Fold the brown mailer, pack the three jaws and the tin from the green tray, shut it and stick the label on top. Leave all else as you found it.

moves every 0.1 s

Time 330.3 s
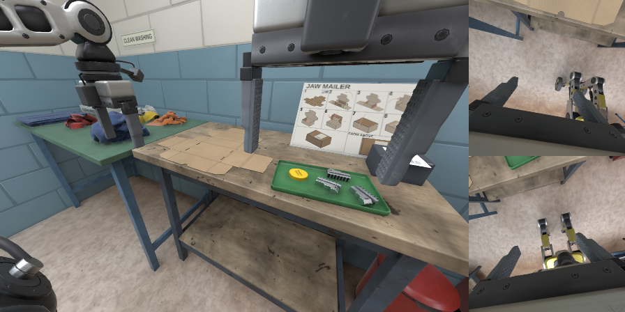C526 R514520284500600500587500450110e569479239 L431535338500600500587500450110e393493278 E529526

hold
R500498500 L500498500
R500494500e500494500 L500494500e500494500
R500488500e500487500 L500488500e500487500
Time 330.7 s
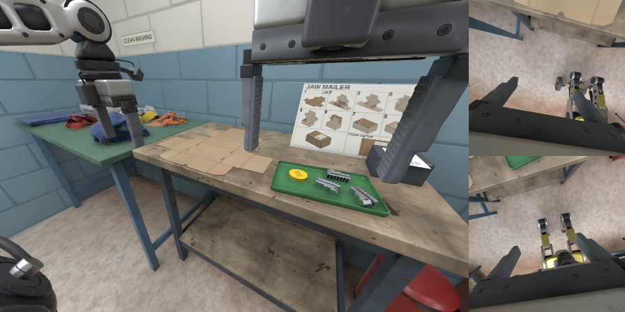C526 R514519284500600500587500450110e569480239 L431535338500600500587500450110e393494278 E529527

R500483500e500481500 L500482500e500481500
R500478500e500479500 L500478500e500479500
R500473500e499478500 L500473500e501477500
R500474500e499478500 L500474500e501477500
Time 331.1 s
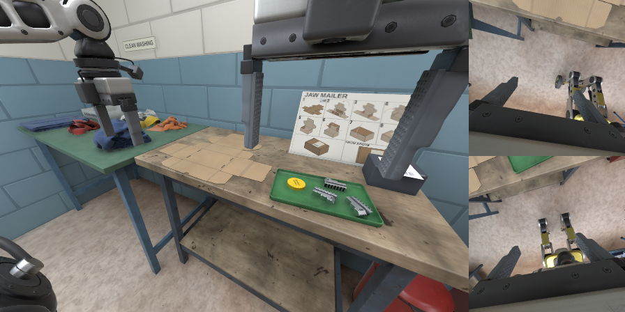C526 R514518284500600500587500450110e568480239 L431533338500600500587500450110e393494278 E529526

R500477500e499478500 L500477500e501478500
R500479500e500479500 L500479500e500479500
R500479500e500479500 L500479500e500479500
R500480500e500479500 L500480500e500479500
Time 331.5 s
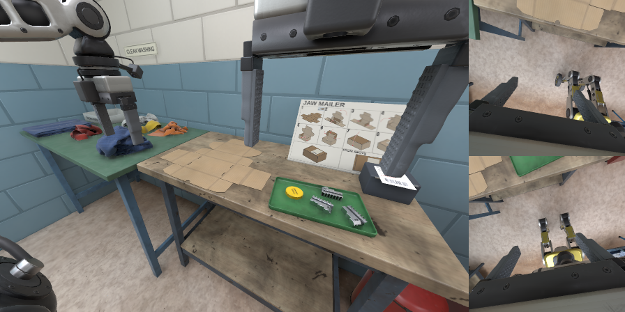C526 R514518284500600500587500450110e568480239 L431533338500600500587500450110e393494278 E529526

R500480500e500479500 L500480500e500479500
R500479500e500479500 L500480500e500479500
R500479500e500479500 L500479500e500479500
R500479500e500479500 L500479500e500479500
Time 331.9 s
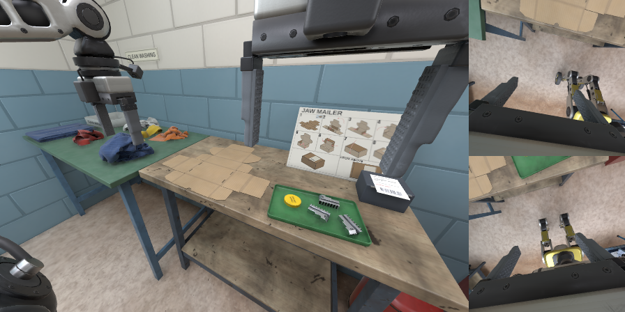C526 R514518284500600500587500450110e568479239 L431533338500600500587500450110e393492278 E529526

R500480500e500479500 L500480500e500480500
R500480500e500479500 L500480500e500480500
R500480500e500480500 L500480500e500480500
R500480500e500480500 L500480500e500480500
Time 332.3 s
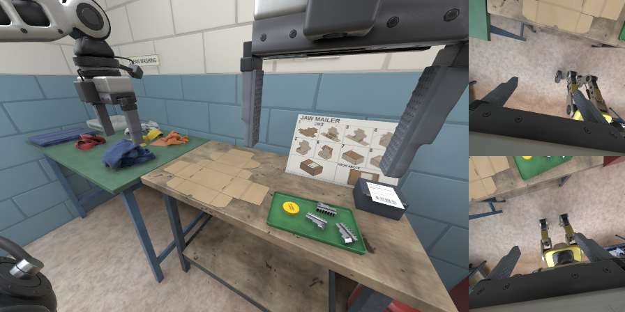C526 R514518284500600500587500450110e568479239 L431533338500600500587500450110e393492278 E529526

R500481500e500480500 L500480500e500480500
R500483500e501480501 L500483500e499481500
R500488500e502482501 L500488500e498483500
R500494500e502490501 L500494500
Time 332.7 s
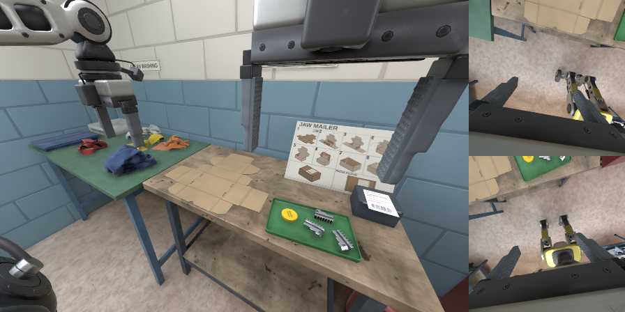C526 R514519284500600500587500450110e569479239 L431535338500600500587500450110e393493278 E529526

hold
hold
hold
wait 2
E488504
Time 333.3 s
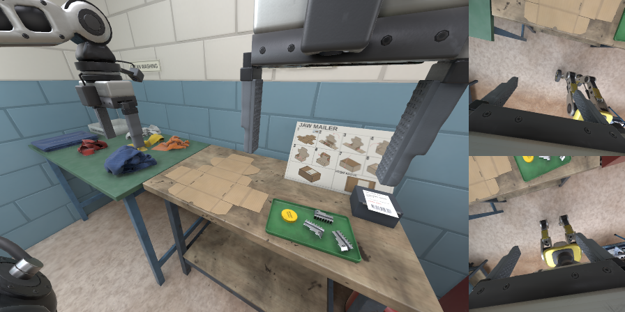C526 R514520284500600500587500450110e569479239 L431535338500600500587500450110e393493278 E529526

E462511
E428522
E398531
E380536
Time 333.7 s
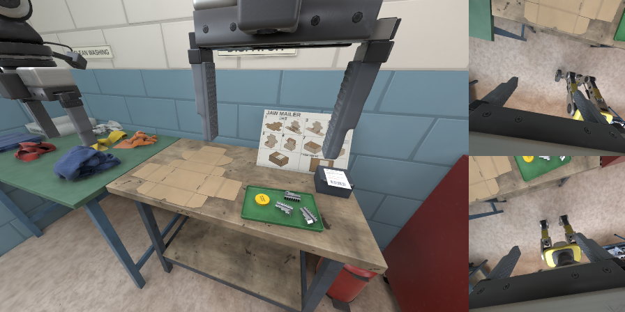C531 R500518287500600500596500472110e564477257 L406533320500600500596500472110e384491252 E516531

E380536
E397531
E430521
L500500500
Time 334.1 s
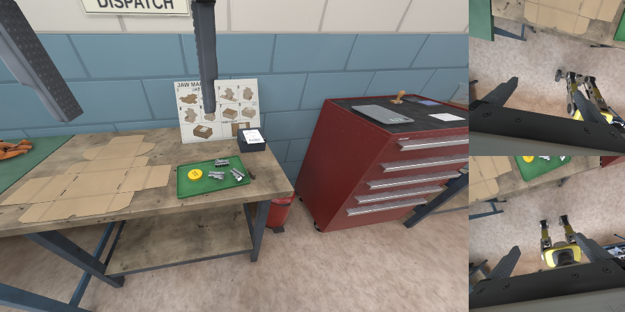C538 R473515284500600500599500517110e544474285 L375530272500600500599500517110e384488202 E490539

hold
hold
hold
hold
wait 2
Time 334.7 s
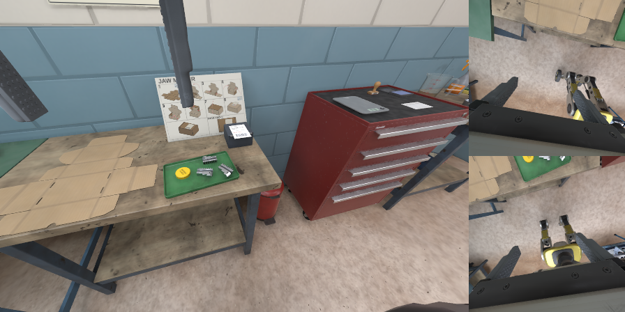C539 R470515283500600500597500522110e541474287 L372530265500600500597500522110e386488196 E487539

Re498505506
Re496512514
Re493517519
Re492519519
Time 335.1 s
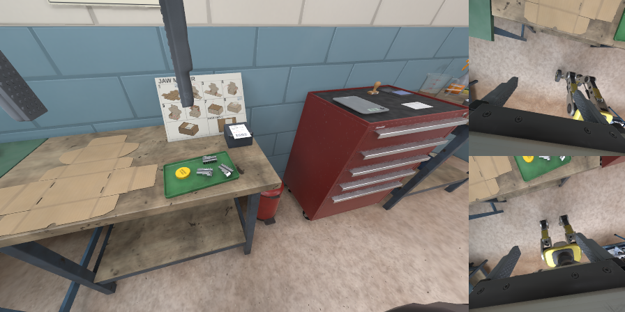C539 R470515283500600500597500522110e539478292 L372530265500600500597500522110e386488196 E487539

Re491519518
hold
hold
hold
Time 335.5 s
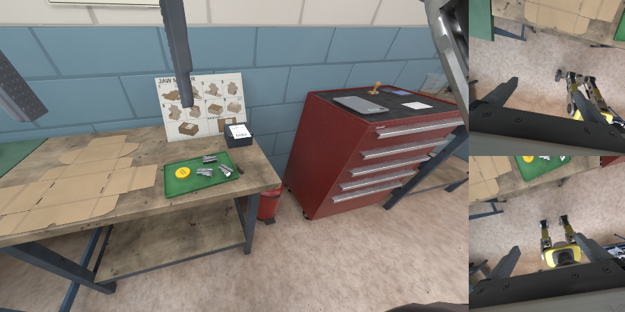C539 R470515283500600500597500522110e537483297 L372530265500600500597500522110e386488196 E487539

hold
B500500503
B500500509
B500500518
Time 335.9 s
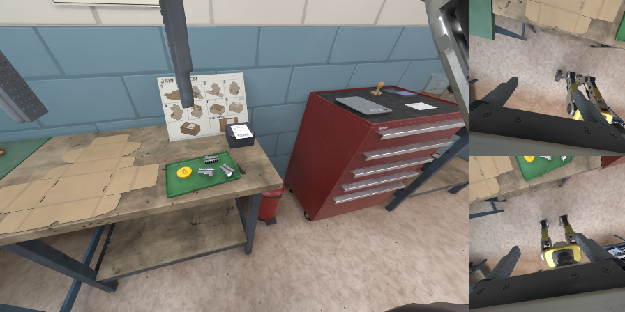C539 R470515283500600500597500522110e537483296 L372530265500600500597500522110e386488196 E487539

B500500526
B500500534
L500500499 B500500541
B500500548
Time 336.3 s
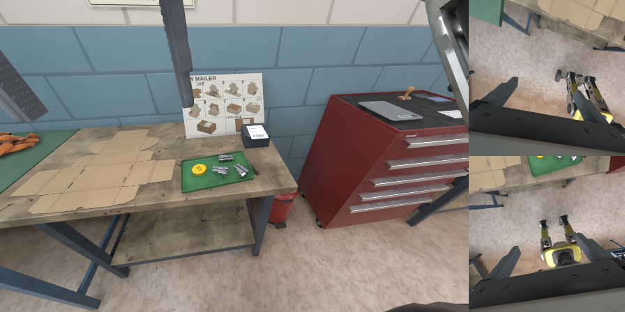C539 R470515283500600500597500522110e538483296 L372530265500600500597500522110e385488198 E487539

B500500555
R499500500 L499500499 B500500561
B500500566
B500500571
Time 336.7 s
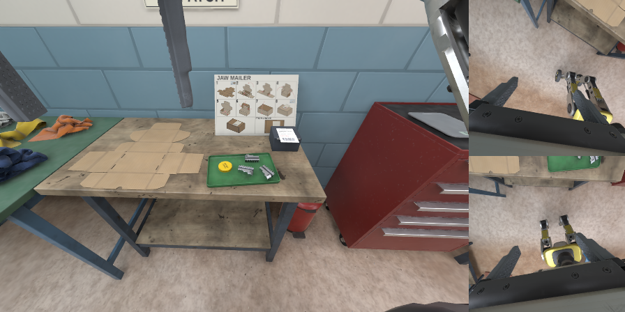C539 R470515283500600500597500522110e539483296 L372530265500600500597500522110e385488198 E487539

R500500499 B500500575
B500500579
B500500581
B500500583
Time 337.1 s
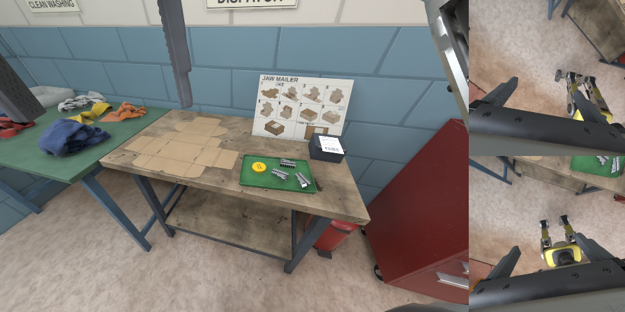C539 R470515283500600500597500522110e539483295 L372530265500600500597500522110e385488199 E487539

B500500584
B500500585
B500500585
B500500584
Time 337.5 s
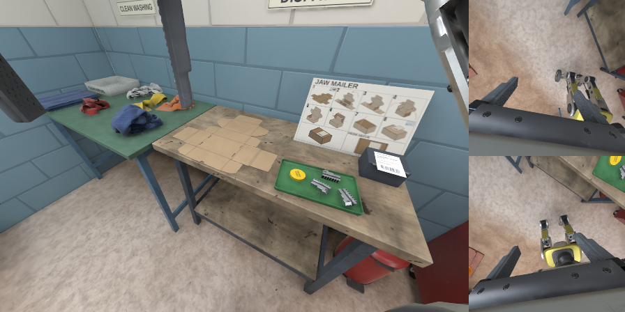C539 R470515283500600500597500522110e537483297 L372530265500600500597500522110e386488195 E487539

B500500581
B500500578
B500500575
B500500571
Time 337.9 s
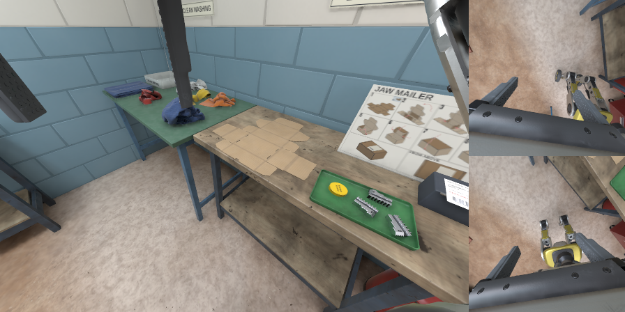C539 R470515283500600500597500522110e539483296 L372530265500600500597500522110e385488198 E487539

B500500566
B500500560
B500500554
B500500548
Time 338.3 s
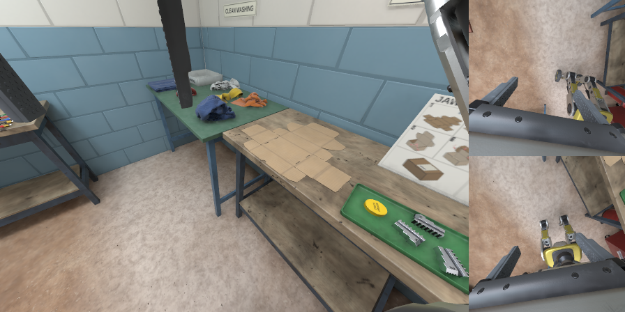C539 R470515283500600500597500522110e538483296 L372530265500600500597500522110e385488197 E487539

B500500541
L501500501 B500500533
B500500525
R501500501 B500500518
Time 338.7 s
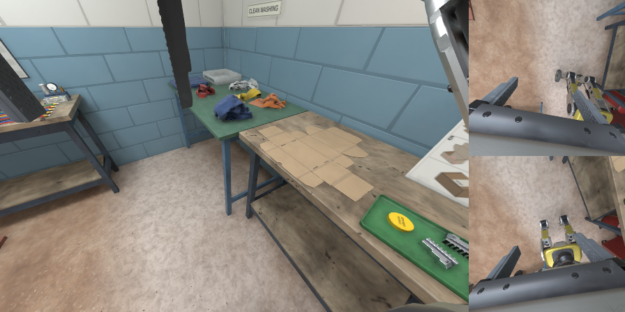C539 R470515283500600500597500522110e537483297 L372530265500600500597500522110e386488196 E487539

L500500501 B500500510
B502500503
B509500499
B518500499
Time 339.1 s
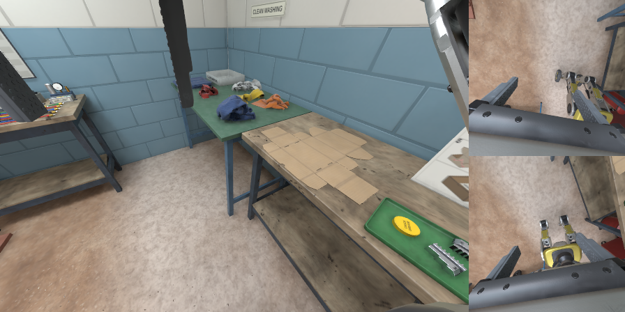C539 R470515283500600500597500522110e537483296 L372530266500600500597500522110e386488195 E487539

B529500500
B538500500
B546500500
B553500499
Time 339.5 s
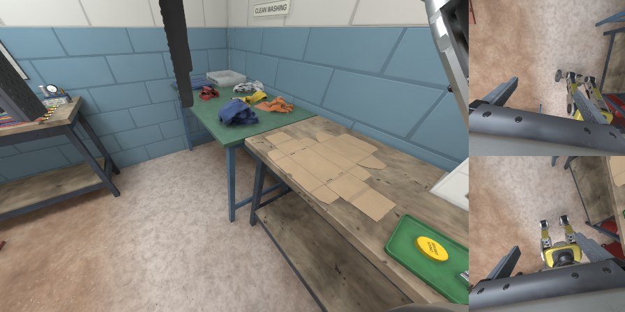C539 R470515283500600500597500522110e537483294 L372530266500600500597500522110e386488193 E487539

B560500499
B564500500
B567500500
B569500499
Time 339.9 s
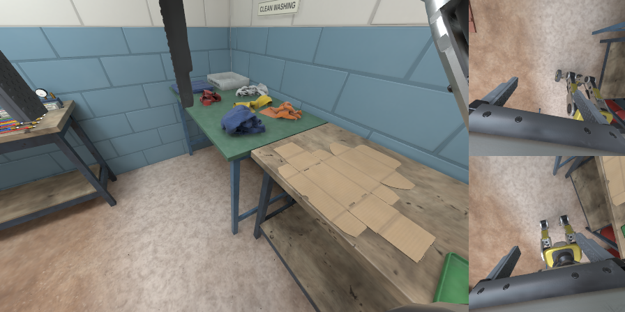C539 R470515283500600500597500522110e538483293 L372530266500600500597500522110e387488192 E487539

B571500499
B570500500
B567500500
B563500499
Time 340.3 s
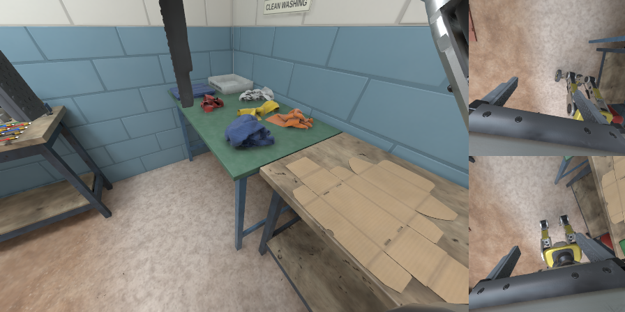C539 R470515283500600500597500522110e538483293 L372530265500600500597500522110e387488192 E487539

B558500499
B552500500
B545500500
B537500500
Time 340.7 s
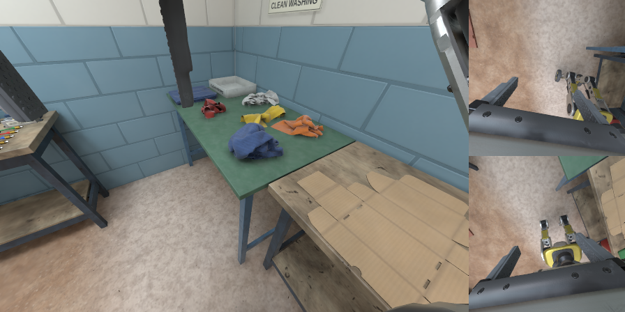C539 R470515283500600500597500522110e537483295 L372530265500600500597500522110e386488194 E487539

B528500499
B518500500
B508500500
B502500497
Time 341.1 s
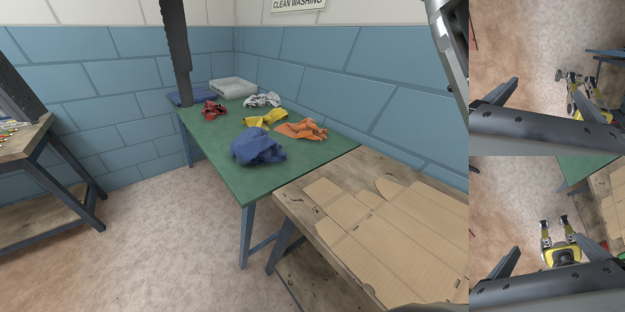C539 R470515283500600500597500522110e537483297 L372530265500600500597500522110e386488196 E487539

B500500490
B500500482
B500500474
L501500501 B500500466
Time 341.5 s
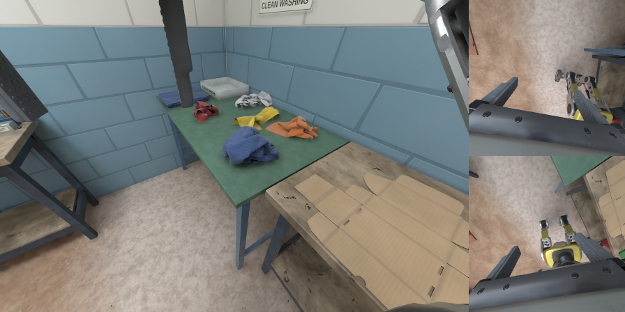C539 R470515283500600500597500522110e537483297 L372530265500600500597500522110e386488196 E487539

R501500500 B500500459
B500500451
L500500501 B500500445
B500500439
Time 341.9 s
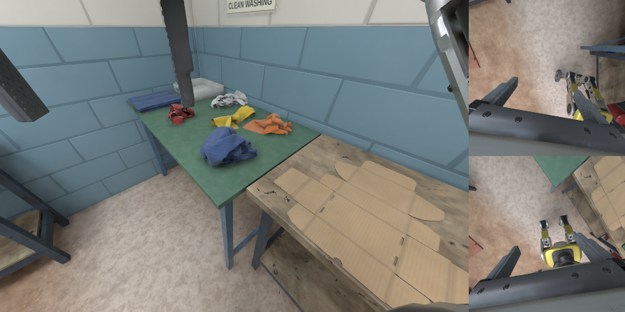C539 R470515283500600500597500522110e535483298 L373530266500600500597500522110e386488194 E487539

B501500433
B501500428
B500500424
B499500421
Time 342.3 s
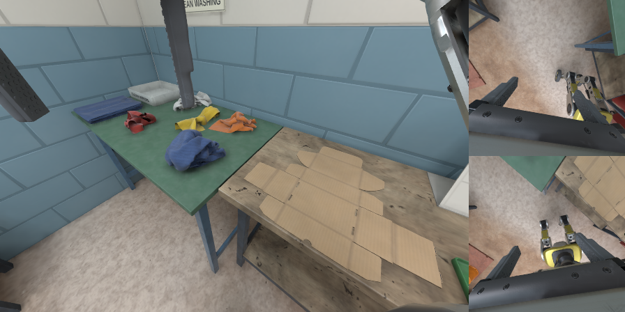C539 R470515283500600500597500522110e537483297 L373530266500600500597500522110e386488196 E487539

B500500419
B500500417
R500500501 L500500501 B500500415
B500500415
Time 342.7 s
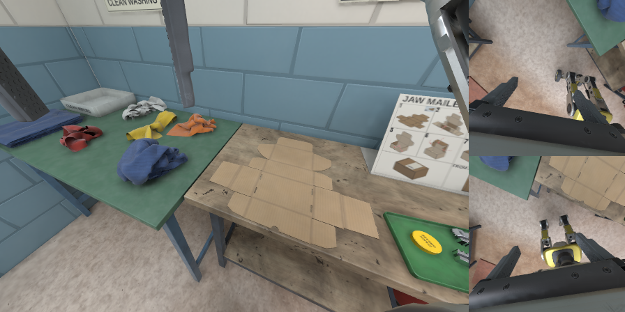C539 R470515283500600500597500522110e535483298 L373530266500600500597500522110e387488193 E487539

B500500416
B500500417
B500500419
B500500422
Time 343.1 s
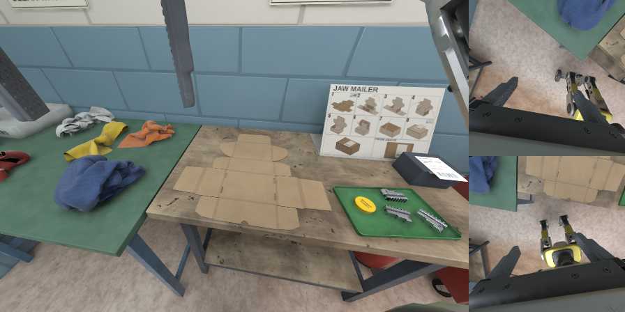C539 R470515283500600500597500522110e535483298 L373530266500600500597500522110e386488193 E487539

B500500426
B500500431
B500500436
B500500442
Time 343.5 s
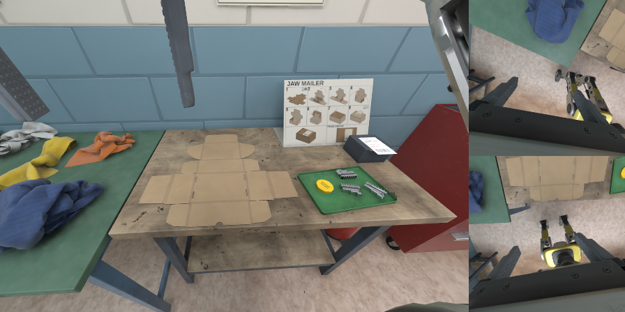C539 R470515283500600500597500522110e535483298 L373530266500600500597500522110e386488194 E487539

B500500448
L500500499 B500500455
B500500462
B500500469
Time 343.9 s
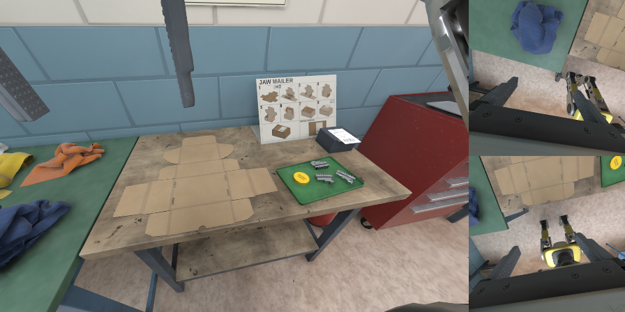C539 R470515283500600500597500522110e536483297 L373530266500600500597500522110e386488195 E487539

B500500477
R499500499 B500500486
L499500499 B500500494
hold
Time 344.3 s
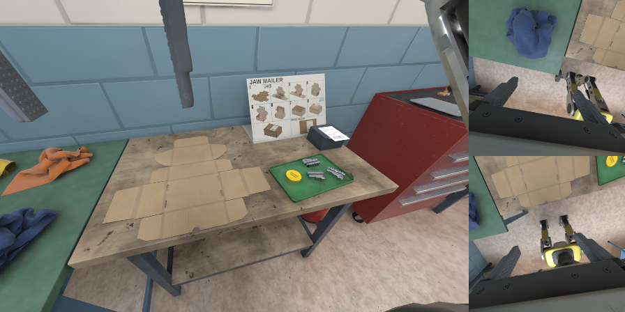C539 R470515283500600500597500522110e537483297 L372530266500600500597500522110e386488196 E487539

hold
hold
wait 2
L499502499500499499500
L497507498501497498500
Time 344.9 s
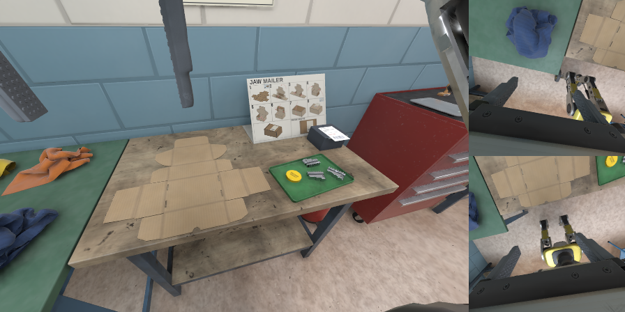C539 R470515283500600500597500522110e537483297 L372530265501600500597499524110e386488196 E487539

L494513497502495497500
L492519496503493495500e489520492
L493524497503492493500e485527491
L495530499503491492500e483532493
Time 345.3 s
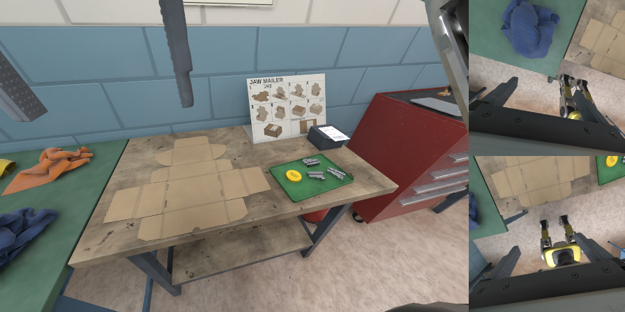C539 R470515283500600500597500522110e537483297 L369539264509599505594490533110e381496193 E487539

L497535502503491491500e483535495
L502540507502492490500e482540499
L509543514502493489500e482543505
L516545521501494489500e482545512
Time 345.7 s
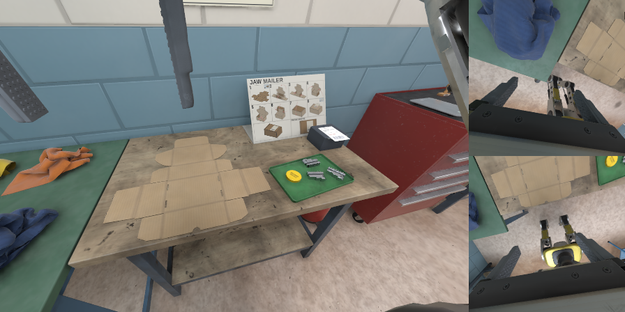C539 R470515283500600500597500522110e537483297 L371557268523597510586475543110e374512192 E487539

L524543526500496490500e483545520
L532540532499499491500e485541527
L540536536499501493500e488537535
Re500500500 L545532537498503495500e491533540
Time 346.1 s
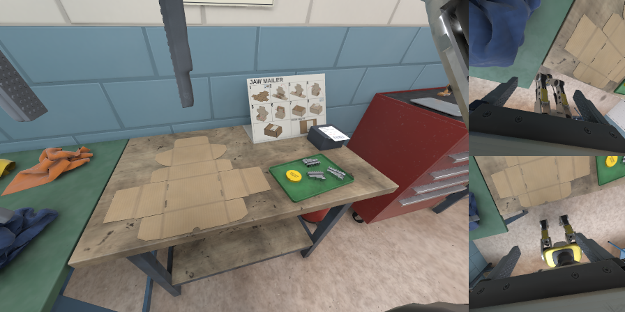C539 R470515283500600500597500522110e537483297 L386573282535593508582465545110e368530204 E487539

L549526537498505497500e493526547
L552518536498507500500e497517550
L552514532498507503500e501510551
L549510527499508506500e504501549
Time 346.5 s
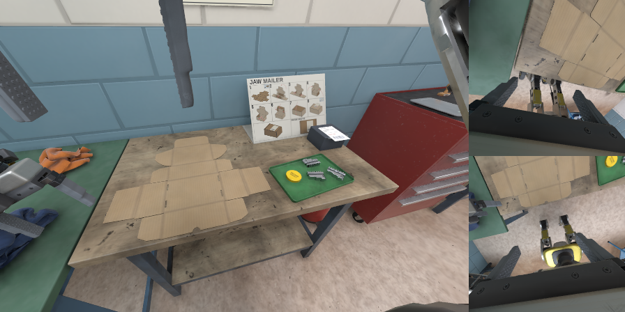C539 R470515283500600500597500522110e537483297 L405580295535594502586467539110e366539224 E487539

L545507523500508508500e506495545
L539505519501507509500e509489543
L533503515501506510500e510486538
L527502512502505510500e510487532
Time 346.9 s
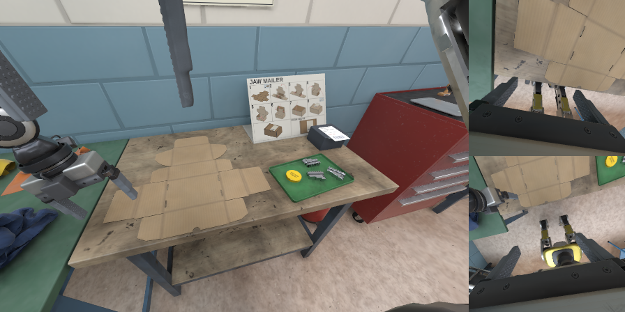C539 R470515283500600500597500522110e537483297 L422583303522598500593479529110e370534243 E487539

L521501509502505509500e511487526
L516501506502504507500e510487521
L511500505502502506500e508487515
L507500503501501504500
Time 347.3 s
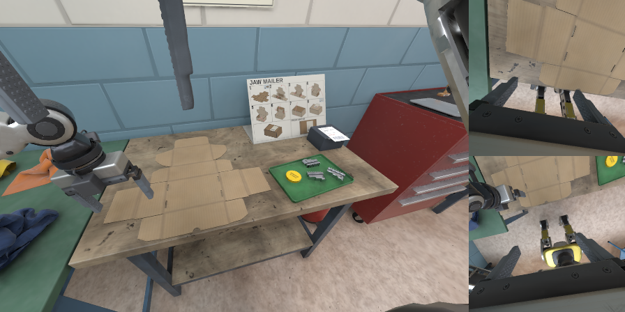C539 R470515283500600500597500522110e537483297 L430583306510600502597490524110e374529253 E487539

L503500501500501502500
L501500500500501501500
hold
hold
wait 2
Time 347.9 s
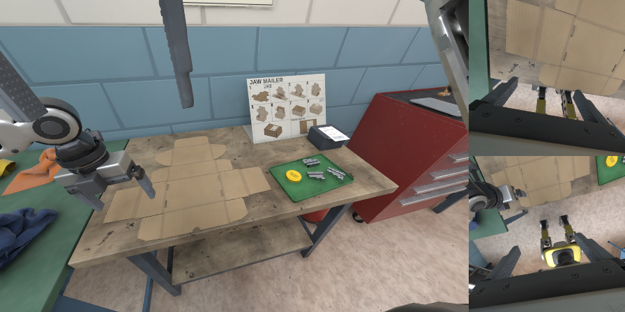C539 R470515283500600500597500522110e537483297 L431583306508600502597492523110e375528254 E487539

R499501498498501501500
R497501495496503502500
R494502492493504504500
R492502488491506505500e504502502
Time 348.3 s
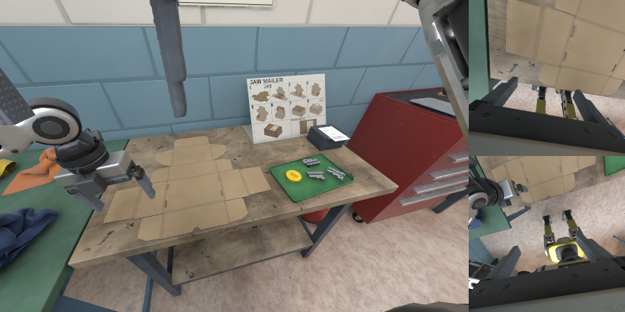C539 R469515281497600494598504519110e537484298 L431583306508600502597491523110e375528254 E487539

R491502485488508506500e506502502
R489500482484510507500e507503504
R486498479481512507500e507505506
R485495477478515507500e507506507
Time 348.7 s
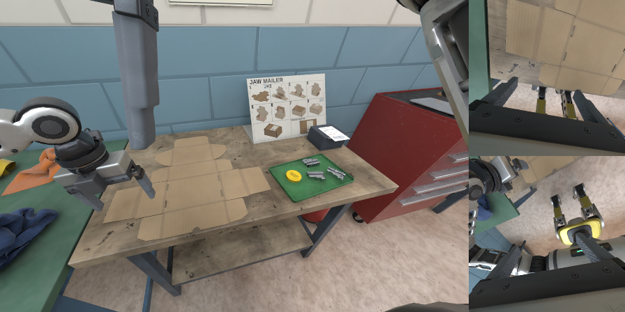C539 R463515272483594471598517499110e540485299 L431583306508600502597491523110e375528254 E487539

R483491476475518507500e509508508
R482485476471520506500e510509508
R481479478467521504500e511509508
R480474482464523503500e511510509
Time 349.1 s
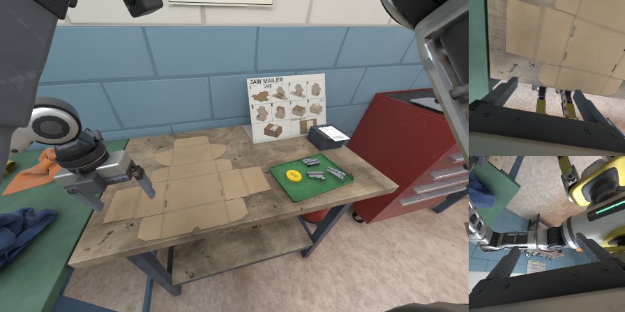C539 R455508262463572442591516462110e543488302 L431583306508600502597491523110e375528254 E487539

R479468488461526501500e513511509
R478464495457527498500e513512509
R477460505454528496500e513513509
R477459517451528493500e514514509
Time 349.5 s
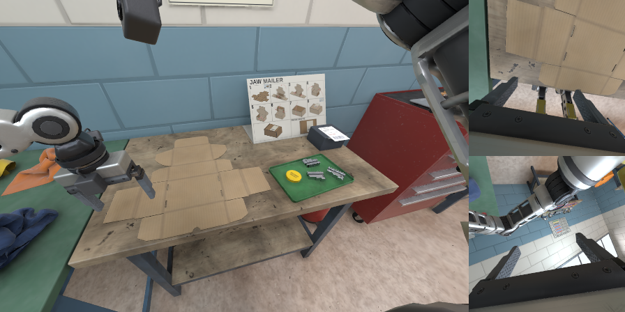C539 R446492262437531429568476430110e549493306 L431583306508600502597491523110e375528254 E487539

R478461530447528491500e514514508
R479466544444528490500e515515508
R482475557442527488500e516515507
R485486567440527487500
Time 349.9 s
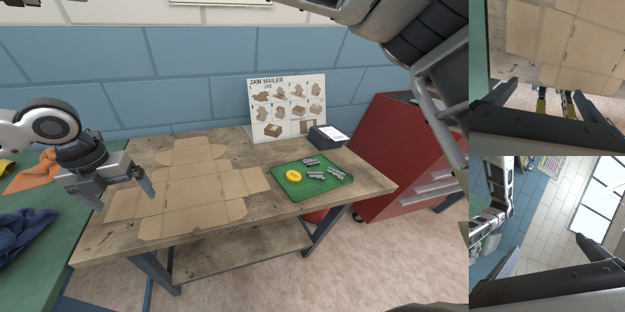C539 R438480278416494447537422449110e555499309 L431583306508600502597491523110e375528254 E487539

R490500574439527486500
R495516579438526486500
R502532580438526486500
R508548577438526486500
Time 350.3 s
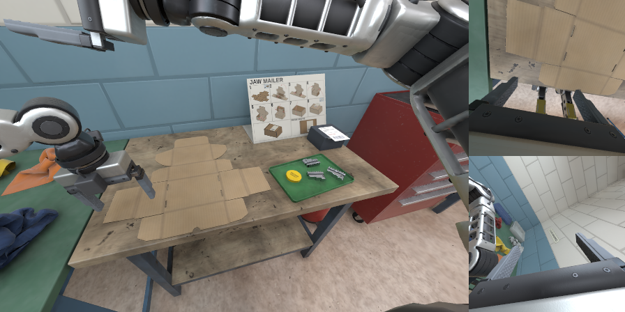C539 R437489315401488501512407536110e562506311 L431583306508600502597491523110e375528254 E487539

R516561570440527486500
R523571559442528486500
R530579548444528486500
R536583535447528486500
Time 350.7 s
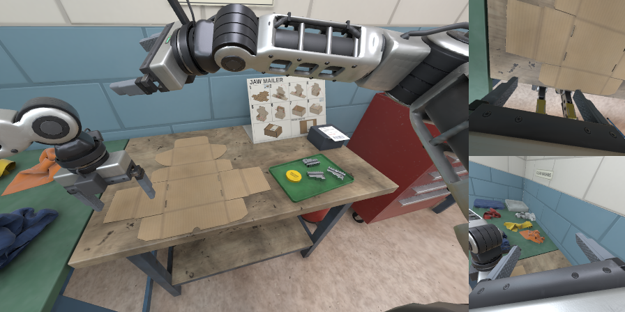C539 R448520338410525536525461589110e568513312 L431583306508600502597491523110e375528254 E487539

R542583522450528485500e512510499
R546580509454528484500e510509499
R547574499459527483500
R547567491463526483500
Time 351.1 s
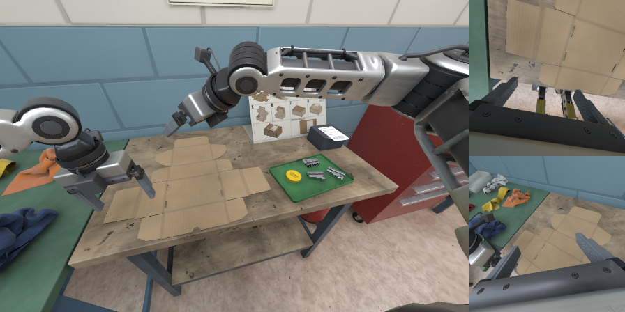C539 R467553341437568537558510581110e573518312 L431583306508600502597491523110e375528254 E487539

R547558487467525483500
R545550483471523483500e506512500
R543542481475521484500e505512500
R539534480479518485500e504511500
